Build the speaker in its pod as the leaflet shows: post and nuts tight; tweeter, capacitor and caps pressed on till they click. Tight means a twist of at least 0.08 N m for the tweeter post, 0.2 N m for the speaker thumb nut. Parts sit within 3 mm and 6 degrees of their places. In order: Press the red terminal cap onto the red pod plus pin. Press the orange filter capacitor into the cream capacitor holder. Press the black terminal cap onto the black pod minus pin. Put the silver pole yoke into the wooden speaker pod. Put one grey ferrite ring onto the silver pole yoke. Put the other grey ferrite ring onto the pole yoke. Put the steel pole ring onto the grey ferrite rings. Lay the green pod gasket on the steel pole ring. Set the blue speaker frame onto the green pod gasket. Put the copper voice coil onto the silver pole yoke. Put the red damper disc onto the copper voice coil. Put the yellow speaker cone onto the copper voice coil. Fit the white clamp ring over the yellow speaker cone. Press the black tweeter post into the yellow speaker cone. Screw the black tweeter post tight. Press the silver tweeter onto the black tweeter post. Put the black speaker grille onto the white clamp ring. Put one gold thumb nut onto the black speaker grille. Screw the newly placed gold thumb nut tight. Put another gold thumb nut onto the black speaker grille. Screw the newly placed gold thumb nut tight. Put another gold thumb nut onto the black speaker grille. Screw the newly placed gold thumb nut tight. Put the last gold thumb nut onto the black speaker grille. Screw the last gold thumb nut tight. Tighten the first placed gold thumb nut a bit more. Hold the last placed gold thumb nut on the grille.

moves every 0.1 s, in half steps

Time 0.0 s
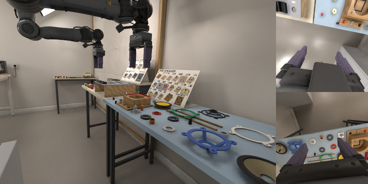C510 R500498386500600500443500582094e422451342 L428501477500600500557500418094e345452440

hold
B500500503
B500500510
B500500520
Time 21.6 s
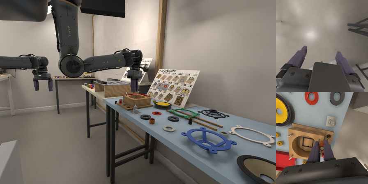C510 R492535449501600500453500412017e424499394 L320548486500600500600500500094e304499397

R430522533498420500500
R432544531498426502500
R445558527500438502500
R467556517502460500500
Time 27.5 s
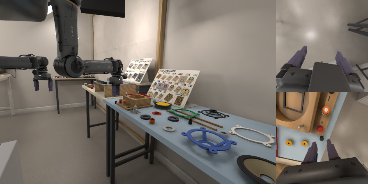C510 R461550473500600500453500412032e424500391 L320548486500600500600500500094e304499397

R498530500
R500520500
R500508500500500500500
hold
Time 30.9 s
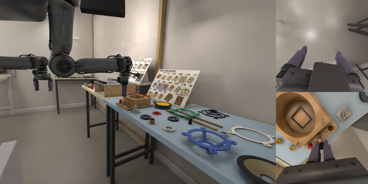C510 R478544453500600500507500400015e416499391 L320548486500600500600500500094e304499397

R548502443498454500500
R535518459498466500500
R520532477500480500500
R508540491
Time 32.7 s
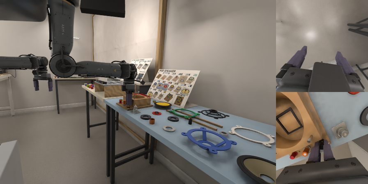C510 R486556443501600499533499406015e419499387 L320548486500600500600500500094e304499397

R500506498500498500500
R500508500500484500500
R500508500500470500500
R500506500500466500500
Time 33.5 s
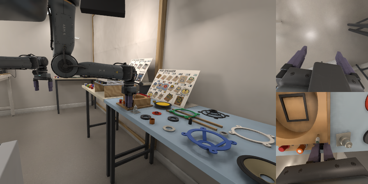C510 R486559443501600499568499427015e421499387 L320548486500600500600500500094e304499397

R496508497
R495512495
R495514495
hold
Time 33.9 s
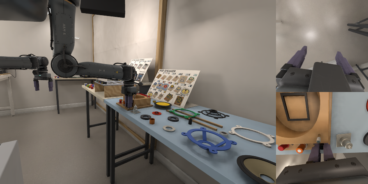C510 R486559443502600500569499428015e421499386 L320548486500600500600500500094e304499397

hold
R497508495
R498504498
R500500498
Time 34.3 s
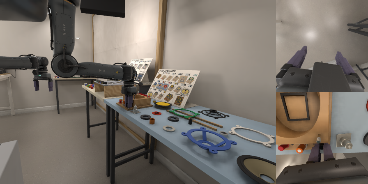C510 R486559443501600500569499428015e421500387 L320548486500600500600500500094e304499397

R500496500
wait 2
R500498500
R500500500500500500510
R500500500500500500508
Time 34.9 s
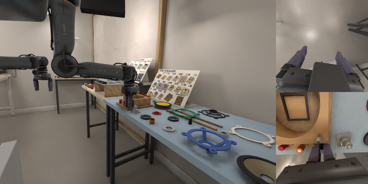C510 R486559443501600500569499428015e421499387 L320548486500600500600500500094e304499397

hold
hold
hold
hold
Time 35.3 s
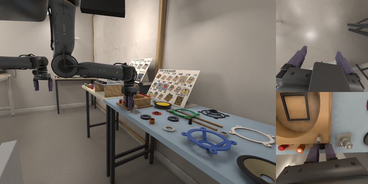C510 R486559443501600500569499428023e421499387 L320548486500600500600500500094e304499397

R502498500
R500488500
R500474500500500500513
R500454500
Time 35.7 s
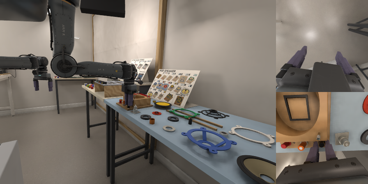C510 R486555443501600500569499428023e419499389 L320548486500600500600500500094e304499397

R500442500500502500500
R502448498500510500500
R505460493500524500500
R510474486500544500500
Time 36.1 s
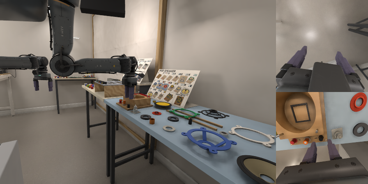C510 R487544442501600500558499419036e414498397 L320548486500600500600500500094e304499397

R515486480500560502500
R518494479500572502500
R520498477500580500500
R520500475498582500500
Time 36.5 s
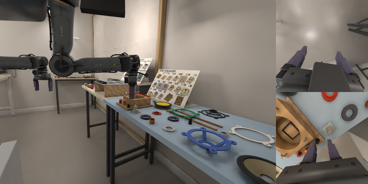C510 R491543437500600500504500400036e414498396 L320548486500600500600500500094e304499397

R518500475500582500500
R518500477500582500500
R518502477500578500500
R517502481500570500500
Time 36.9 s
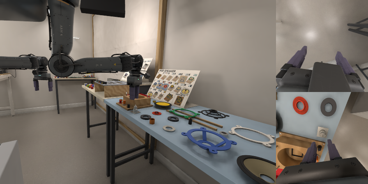C510 R495543432500600500446500416036e416499392 L320548486500600500600500500094e304499397

R515504482500560500500
R510510487498544500500
R506516491498528500500
R503516496500512500500
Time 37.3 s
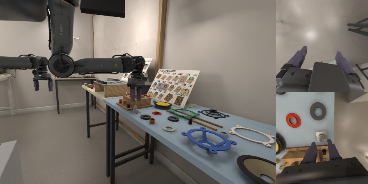C510 R497545430500600500424500435036e417499389 L320548486500600500600500500094e304499397

R500514498
R500508500
R500502500500500500500
R500500500
hold
R500502500
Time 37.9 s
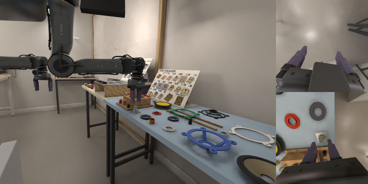C510 R497547429500600500423500436036e417499389 L320548486500600500600500500094e304499397

R500510500
R500518502
R500524502
R500528500
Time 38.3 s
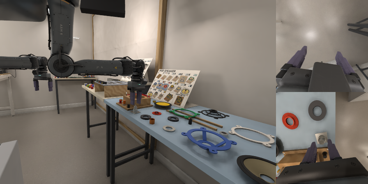C510 R497551430500600500423500436036e418499388 L320548486500600500600500500094e304499397

R500530500
R500526500
R500520500
R500512500
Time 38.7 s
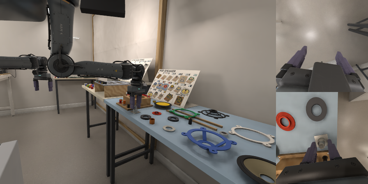C510 R497556430500600500423500436036e418499387 L320548486500600500600500500094e304499397

hold
hold
R500500500500500500464
hold
hold
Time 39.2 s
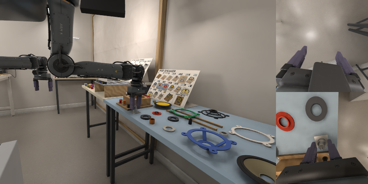C510 R497558430500600500423500436036e419499386 L320548486500600500600500500094e304499397

hold
hold
hold
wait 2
R500486500
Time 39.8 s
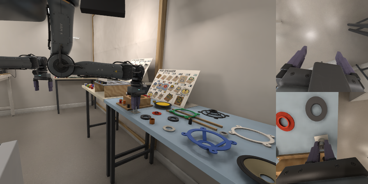C510 R497558430500600500423500436018e419499386 L320548486500600500600500500094e304499397

R500468500
R502442502
R502420502
R502416502
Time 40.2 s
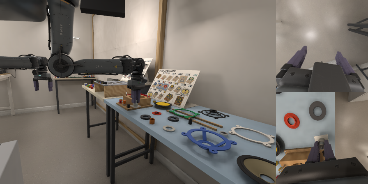C510 R497546430500600500423500436018e417499390 L320548486500600500600500500094e304499397

R501424504e506500513
R500438526500502500500e518502513
R501452553
R503464580500504500500
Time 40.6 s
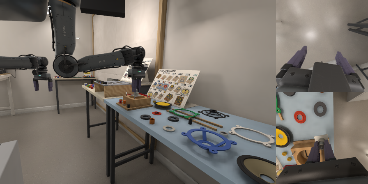C510 R497532436500600500422500437018e421499394 L320548486500600500600500500094e304499397

R504474598500506500500
R503480604500506500500
R503482602500508500500
R503490590502506500500
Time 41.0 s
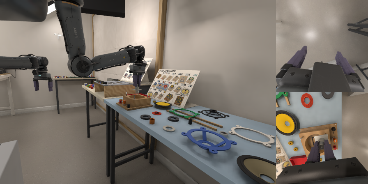C510 R498527458500600499419499441018e433498402 L320548486500600500600500500094e304499397

R504502574502504500500
R500524549
R500544524500502500500
R499564508
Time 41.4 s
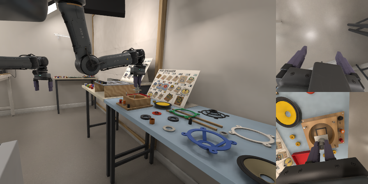C510 R498532470500600499418499443018e437497407 L320548486500600500600500500094e304499397

R500574500
R500566500
R500550500
R500534500
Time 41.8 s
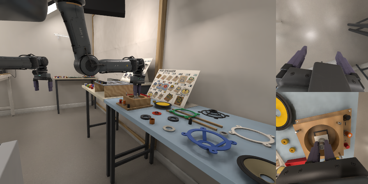C510 R498545470499600499418499443018e438498404 L320548486500600500600500500094e304499397

R500520500
R500510500
R502508500
hold
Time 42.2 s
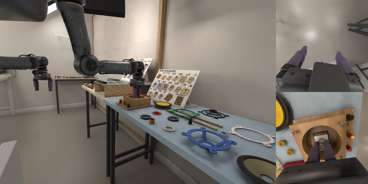C510 R498550470500600499418499443018e438498403 L320548486500600500600500500094e304499397

hold
hold
R500500500
R500504498
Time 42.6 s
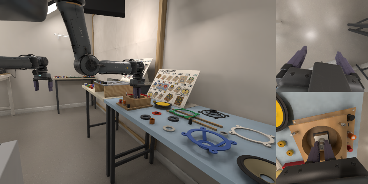C510 R498551470500600500418499443018e438498403 L320548486500600500600500500094e304499397

R500508498
R500510500
R502508500
R502508500
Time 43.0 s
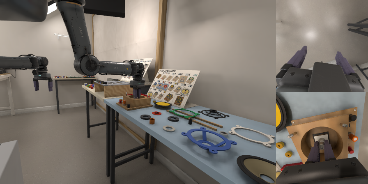C510 R498553470500600499418499443018e438498403 L320548486500600500600500500094e304499397

R500508500
R500508500
R500506500
hold
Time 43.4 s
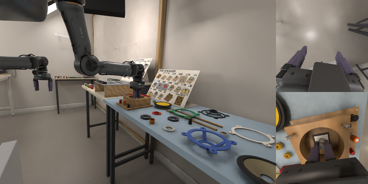C510 R498555470500600499418499443018e438498403 L320548486500600500600500500094e304499397

hold
R500500500500500500510
R500500500500500500508
hold
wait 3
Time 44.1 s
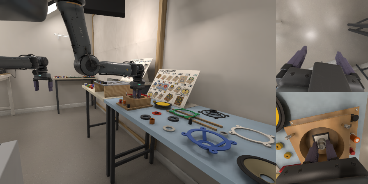C510 R498555470500600500418499443026e438498403 L320548486500600500600500500094e304499397

R500494500
R500480500
R500460500500500500540
R500440500500500500540
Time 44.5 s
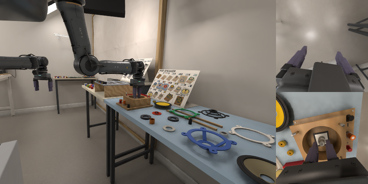C510 R498548469500600500418500443026e438498403 L320548486500600500600500500094e304499397

R503434494500500500540
R505444483500500500540
R509462457500500502540
R514480427500502502540
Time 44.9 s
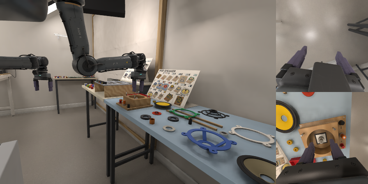C510 R500537463499600500418500443056e435498403 L320548486500600500600500500094e304499397

R519496408
R521510400
R522520400498502500500
R522530402
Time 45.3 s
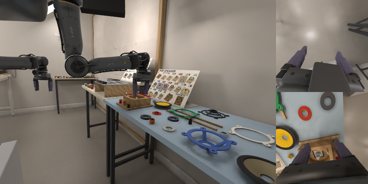C510 R504539443499600500417499445074e429499397 L320548486500600500600500500094e304499397

R522538402500502498500
R520540404
R519540410500502500500
R518538418
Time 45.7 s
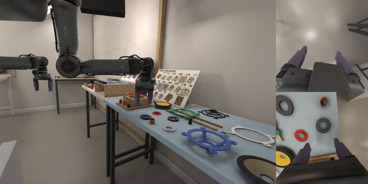C510 R509549420499600501416500446074e424500393 L320548486500600500600500500094e304499397

R515532434
R512528453
R507524473
R502518488
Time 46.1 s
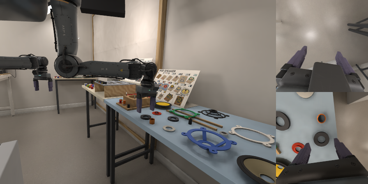C510 R511555410499600500416500446074e424500391 L320548486500600500600500500094e304499397

R500510498
R500504500
hold
hold
R502510502
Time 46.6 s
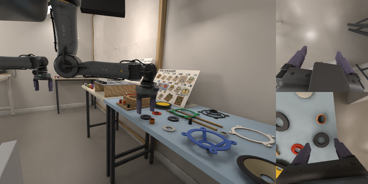C510 R511556410500600500416500446074e424500391 L320548486500600500600500500094e304499397

R502520502500502500500
R502528500
R502530498
R502522500
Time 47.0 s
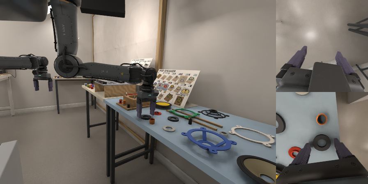C510 R512561410500600500415500447074e425500389 L320548486500600500600500500094e304499397

R502512500
R500506500
hold
hold
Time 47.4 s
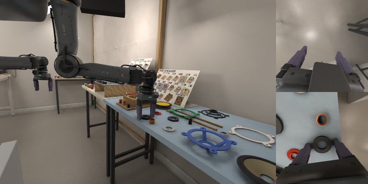C510 R512563410500600500415500447074e425500389 L320548486500600500600500500094e304499397

R500500500500500500460
R500500500500500500460
R500500500500500500460
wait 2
R500500500500500500460
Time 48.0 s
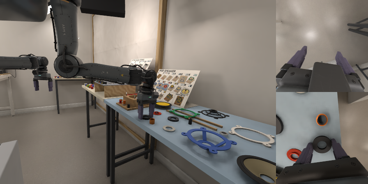C510 R512563410500600500415500447058e425500389 L320548486500600500600500500094e304499397

R500500500500500500490
R500500500500500500490
R500500500500500500490
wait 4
R500488500
R500472502
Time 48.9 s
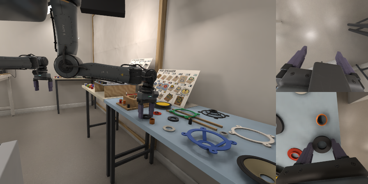C510 R512561410500600500415500447057e425500389 L320548486500600500600500500094e304499397

R498456512
R496446524
R490444549
R484446572
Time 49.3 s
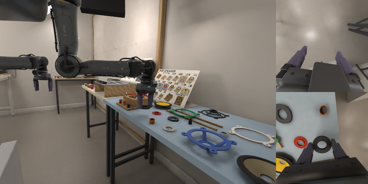C510 R511551416500600500415500447057e424500392 L320548486500600500600500500094e304499397

R482450584
R482454586
R481460588500500500500
R479464592
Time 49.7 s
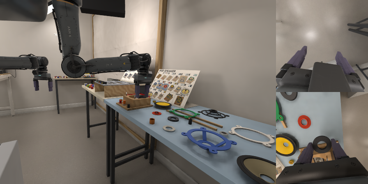C510 R506540438500600500415500447057e427499395 L320548486500600500600500500094e304499397

R478470594
R478480594
R478490594
R479500592
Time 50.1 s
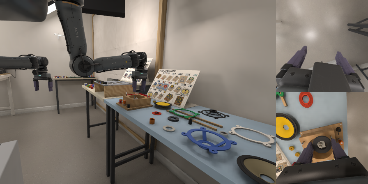C510 R501536457500600500415500447057e433499401 L320548486500600500600500500094e304499397

R483514576
R489524557
R493532531
R496536510
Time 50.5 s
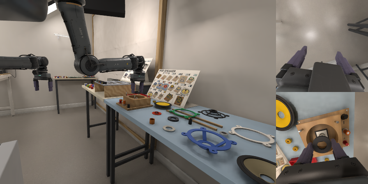C510 R498542470500600500416500446057e437497405 L320548486500600500600500500094e304499397

R498528500
R500516500
R500510500
R500508500
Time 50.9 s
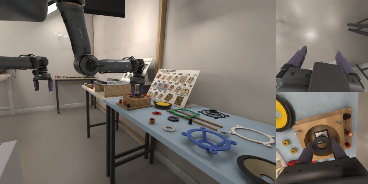C510 R498546470500600500415500447057e437498404 L320548486500600500600500500094e304499397

R500506500
hold
hold
hold
R500504498
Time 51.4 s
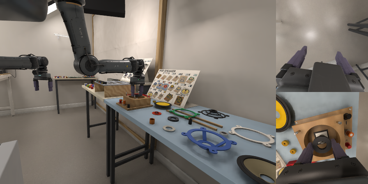C510 R498547470500600500415500447057e437498404 L320548486500600500600500500094e304499397

R500508498
R500510498
R500508498
R500508500
